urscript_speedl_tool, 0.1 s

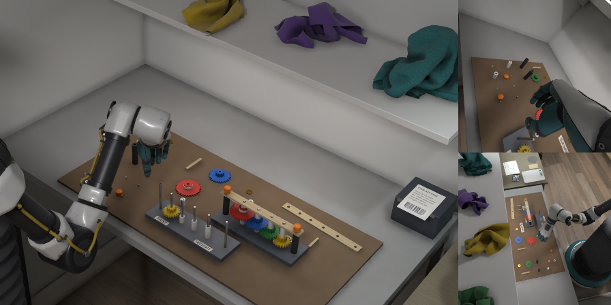R -140 1141 1463, 0 100 0, -9 0 100, 29, tips 15 25 124, 21 69 125, 4 69 125, -13 70 122, -27 71 109. Base. Camera 1263, 3 60 80, 100 -5 0

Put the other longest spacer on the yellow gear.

speedl(in_tool([0.109, 0.169, 0.039, 0.01, 0.01, -0.63]), a=5)
rq_move(178)
set_thumb([0.000, 0.000, 0.000])
set_index([0.000, 0.000, 0.000])
set_middle([0.000, 0.000, 0.000])
set_ring([0.000, 0.000, 0.000])
set_little([0.000, 0.000, 0.000])
set_base([0.000, 0.000, 0.00])
